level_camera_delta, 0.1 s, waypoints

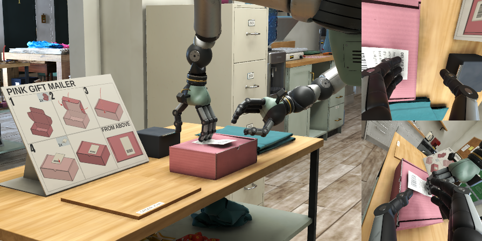R 185 306 1659, -84 26 -47, -50 -70 51, 37, tips 0 -28 145, 23 27 147, 0 27 147, -23 27 146. L 32 335 1683, -9 99 7, -81 -12 58, 82, tips 0 49 145, 23 -50 147, 0 -51 147, -23 -50 147. Camera 433, 0 18 98, 100 0 0

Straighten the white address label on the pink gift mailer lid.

R511496525500497500505t500498500i500502500m500502500r500501500 L498509500501500503496t500500500i500503501m500505501r500506501
